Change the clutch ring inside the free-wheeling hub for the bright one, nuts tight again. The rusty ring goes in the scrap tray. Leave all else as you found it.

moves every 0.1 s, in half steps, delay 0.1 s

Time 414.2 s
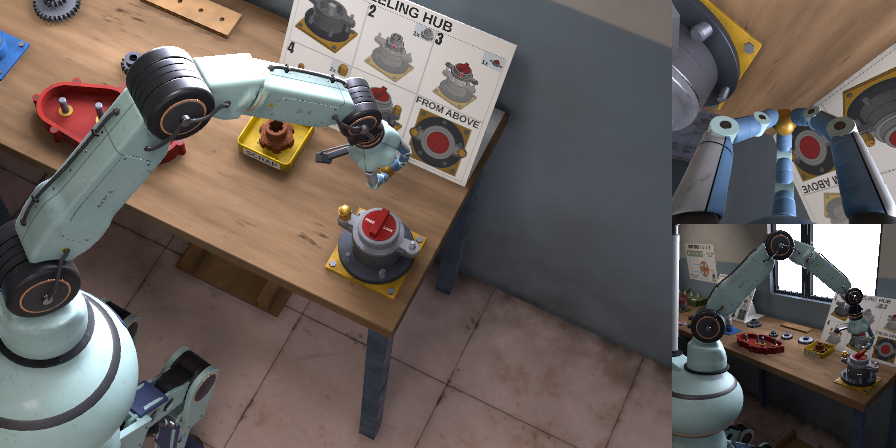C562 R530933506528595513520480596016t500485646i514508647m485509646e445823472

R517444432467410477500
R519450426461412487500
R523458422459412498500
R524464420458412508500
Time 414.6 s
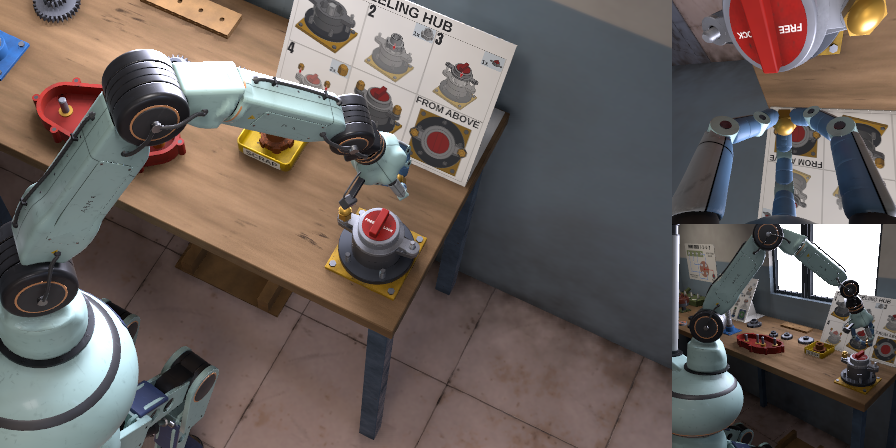C562 R534920491536592514453505588015t500485646i514508647m486508646e440815464

R526472416462410520500
R526484419467412529500
R521508436475426534500
R514528459484446534500
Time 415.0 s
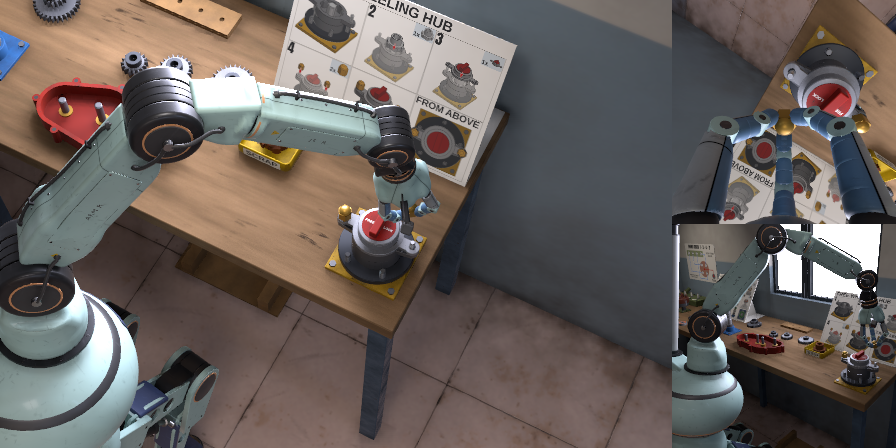C562 R538914473517598505408514537015t500485646i514508647m486508646e447819459

R509532481492472522500
R501524496
R499514502
R499506502500500500500
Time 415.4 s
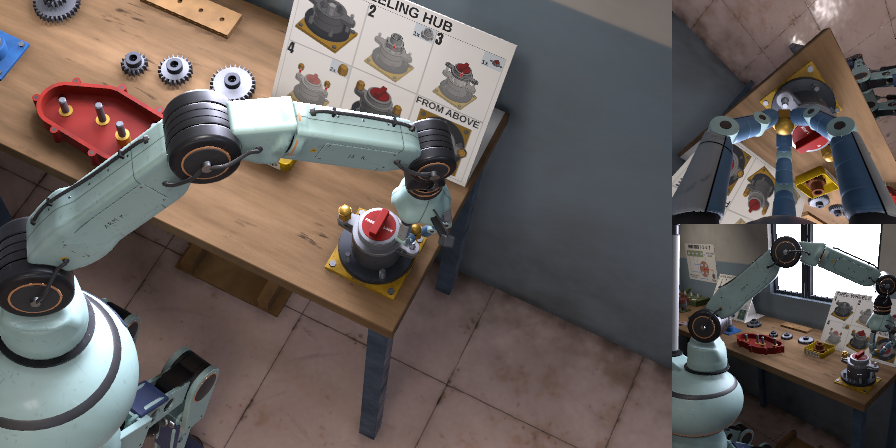C562 R540920467500600500401500512015t500485646i514508646m486508646e458829458

hold
hold
R500510500
R500520500
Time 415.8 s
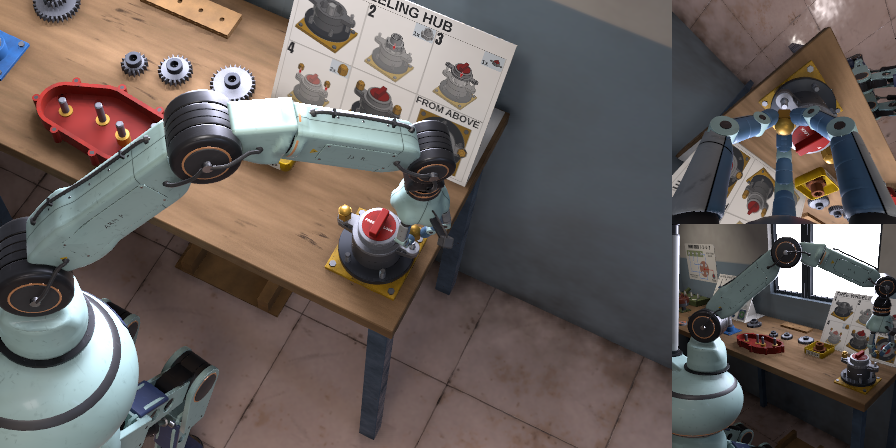C562 R540921468500600500401500512015t500485646i514508646m486508646e458830458

R501524498
R501522498
R500518500
R500514503
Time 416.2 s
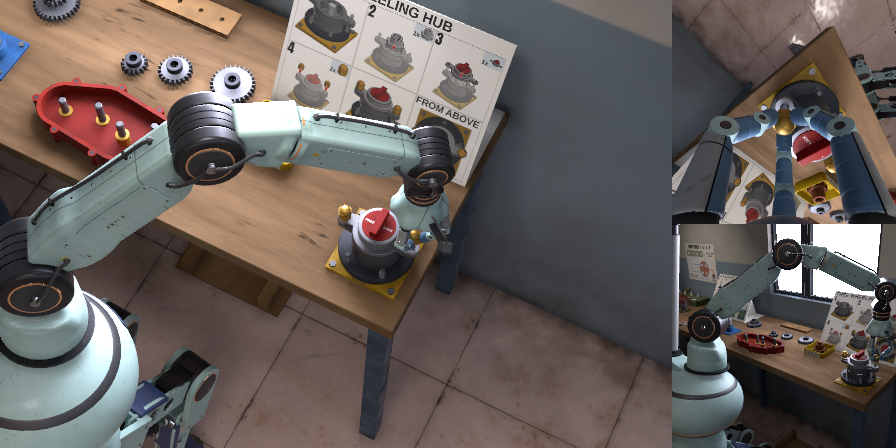C562 R540926467500600500401500512015t500485646i514508646m486508646e459831458

R500514500
R500514500
R500514500
R500508500
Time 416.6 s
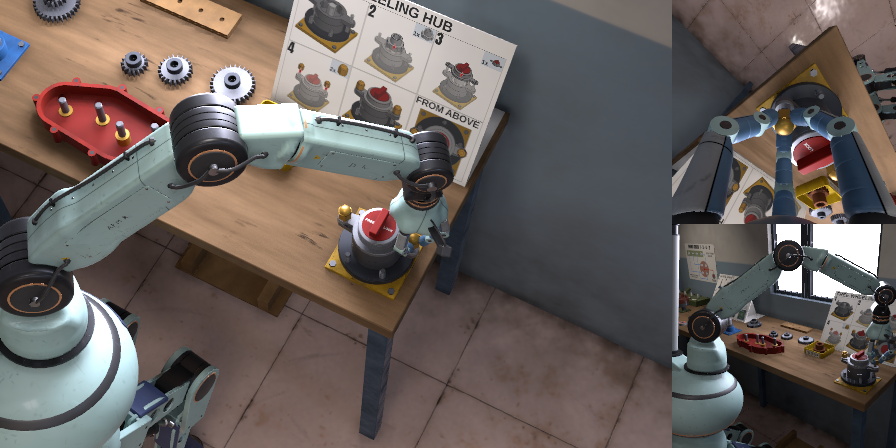C562 R540929467500600500401500512015t500485646i514508646m486508646e460832458

R502502501
hold
hold
R502502501500546500500
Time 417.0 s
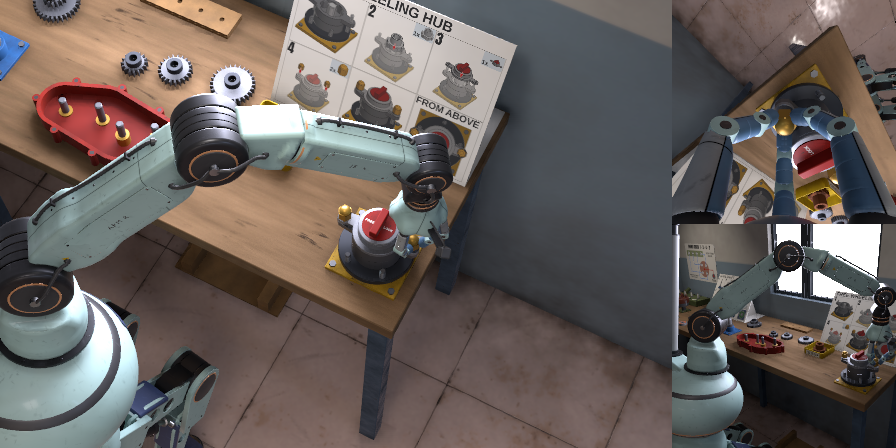C562 R540929467500600500401500512015t500485646i514508646m486509646e460832458

R502502501500592500500
R502502501500608500500
R500502503500614500500
R500502503498614499500
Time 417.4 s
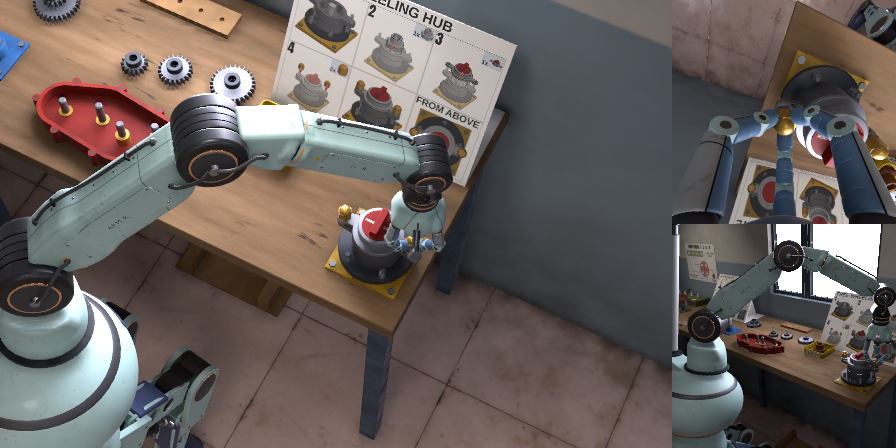C562 R540929467500600500427500569015t500485646i514507646m486509646e460832458

R500502503498612499500
R500502503500612500500
R500502503500614500500
R500502503500614500500
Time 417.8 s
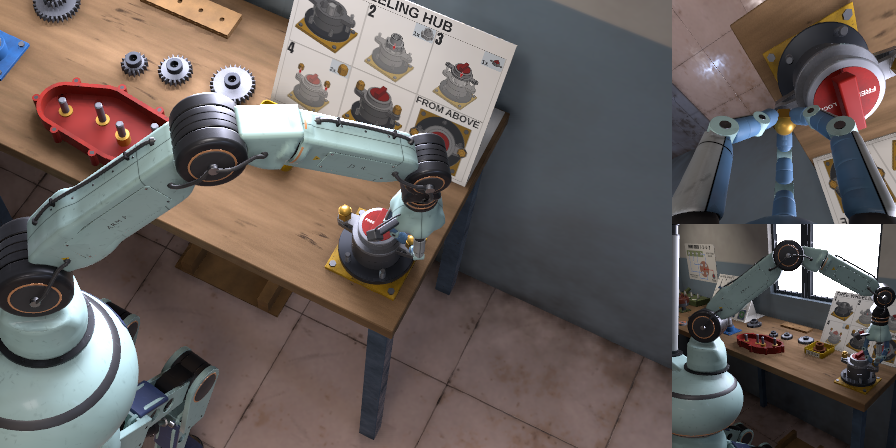C562 R540929467500600500502500600015t500485646i514507646m486509646e460832459

R502502504500612500500
R503502503500614500500
R503502503500612500500
R503502503500612500500t501521488i473486482m523485483
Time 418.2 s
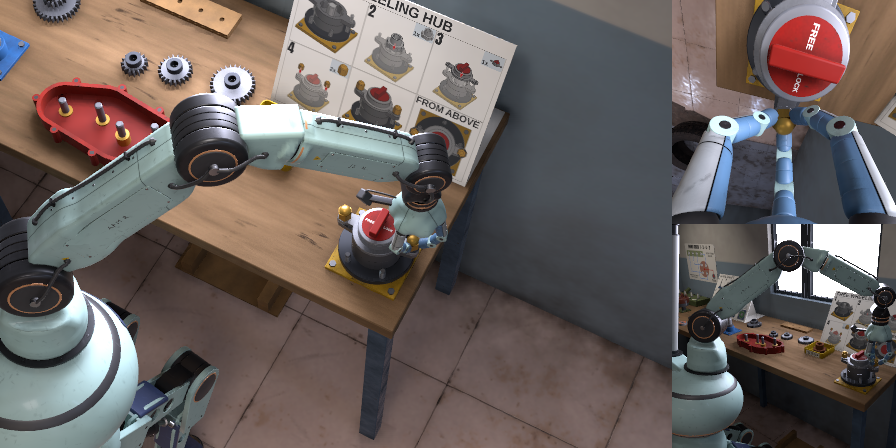C562 R540930467500600500575500566015t500484646i514507646m486508646e460832459

R503502503498614499500
R503502503498614499500
R503502503498614499500
R503502503498612499500
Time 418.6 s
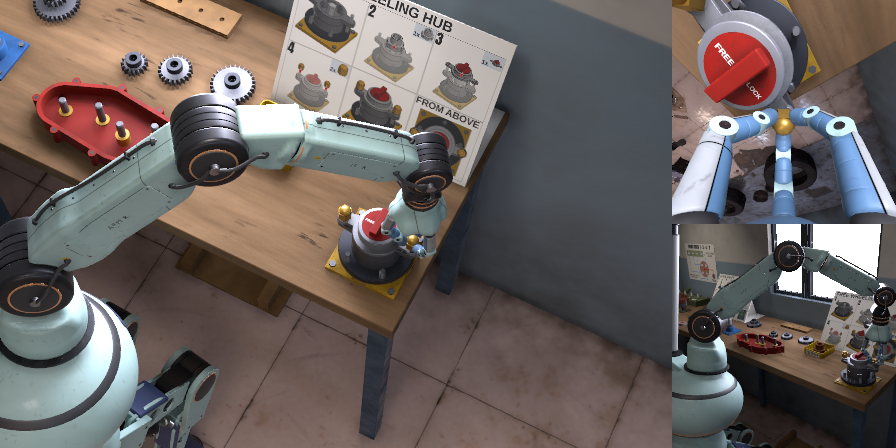C562 R540930468500600500599500488015t500484646i513507646m485508646e460832459

R503502503500614497500
R504502501500614497500i476485483m525485483
R503502500500614500500
R503502500500614500500t501521489i476484483m526486482
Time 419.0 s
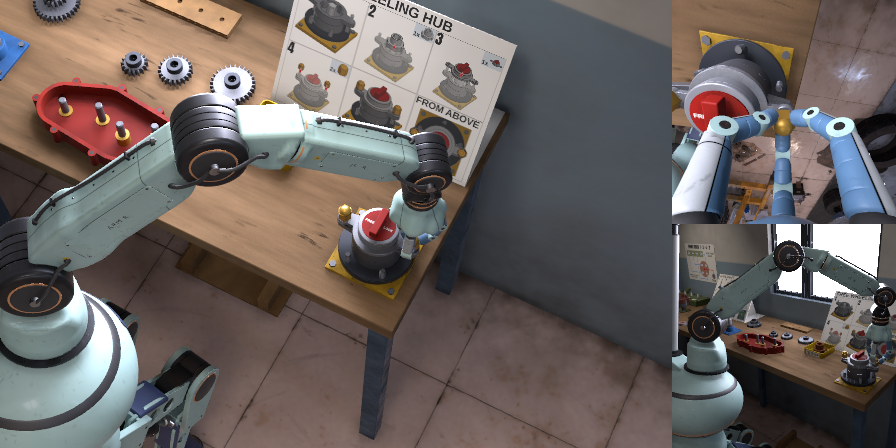C562 R540930468500600500558500419015t500485646i512508646m484507646e460832459

R503502500498616499500
R502502501498614499500
R502502501498612499500
R503502500500612500500
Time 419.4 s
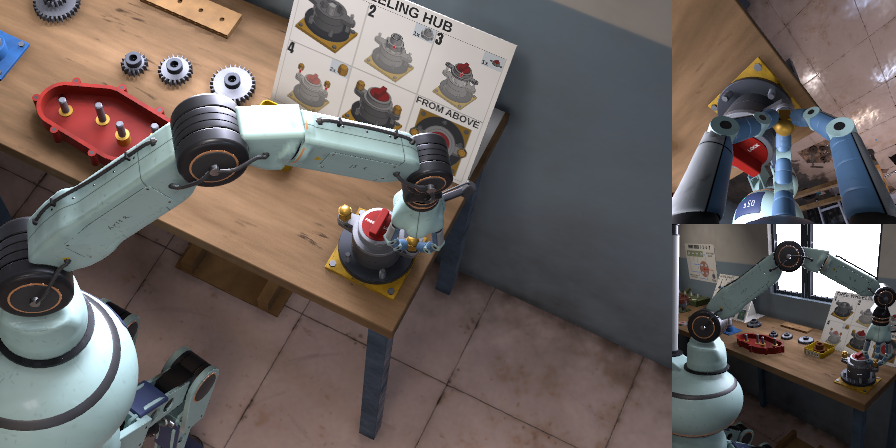C562 R540930468500600500477500403015t500485646i513508646m485508646e460833459

R503502500500604500500
R502502501500566500500i476483482
R502502501500526500500
hold
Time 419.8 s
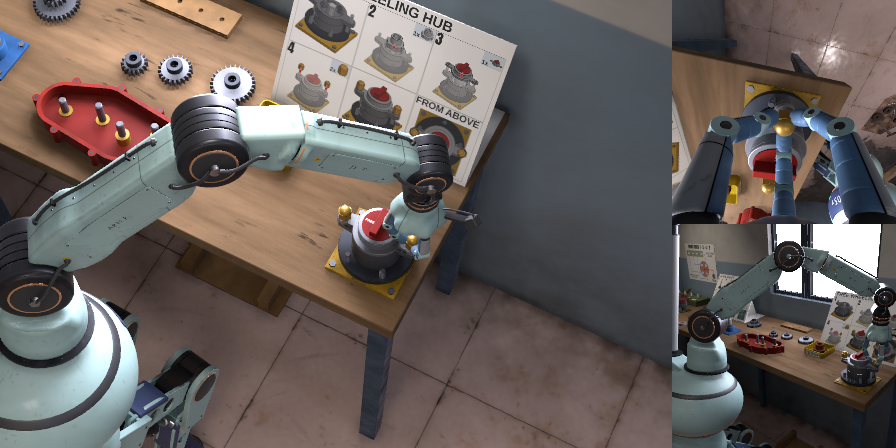C562 R540930467500600500426500433015t500486646i513508646m485509646e460833458

hold
Rt500510495i487491492m514492492
R502500501500496500500t500499500i499500500m501500500
R502496501500490500500t500498500i502501500m498501500
R502494501500480500500t500496500i503501500m497502500
